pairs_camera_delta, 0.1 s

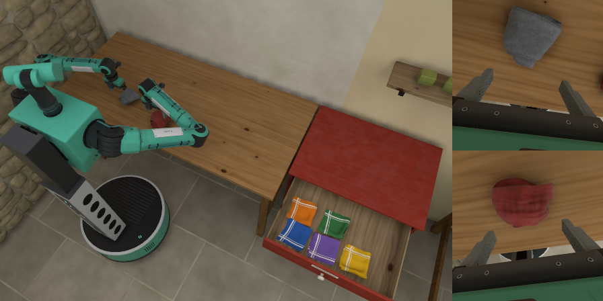R -395 -216 1865, 3 53 85, 89 37 -27, 108. L -630 -346 1951, 4 52 85, 89 37 -27, 108. Base. Camera 2385, -4 -52 -85

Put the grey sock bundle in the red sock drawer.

R: position x=+0 y=+0 z=+0 | L: position x=+0 y=+0 z=-1 rotation rx=+0.1 ry=-0.1 rz=+0.0 | base forward=+1 left=+12 turn_left=+0.1
